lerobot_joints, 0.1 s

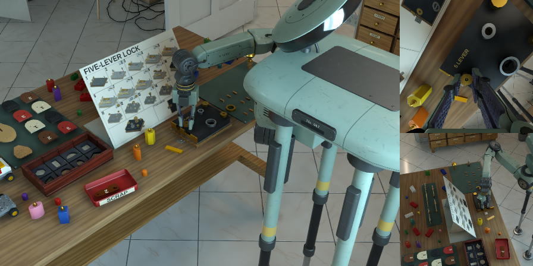R joints 61 109 -79 130 -69 86 124, 572 49 863, 0 0 -100, -81 -59 0, 22. Torso joints 581. Base. Camera -488 1015 1960, 56 -54 -63, -70 -71 0
{"j1.pos": 61.0, "j2.pos": 108.7, "j3.pos": -79.0, "j4.pos": 130.4, "j5.pos": -68.7, "j6.pos": 85.9, "j7.pos": 124.2, "grip.pos": 19, "t1.pos": 581.0, "forward.pos": 0.0, "left.pos": 0.0, "turn_left.pos": 0.0}

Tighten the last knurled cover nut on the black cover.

{"j1.pos": 61.0, "j2.pos": 108.7, "j3.pos": -79.2, "j4.pos": 130.4, "j5.pos": -68.9, "j6.pos": 85.8, "j7.pos": 146.3, "grip.pos": 12, "t1.pos": 581.8, "forward.pos": -0.1, "left.pos": -0.1, "turn_left.pos": 0.0}
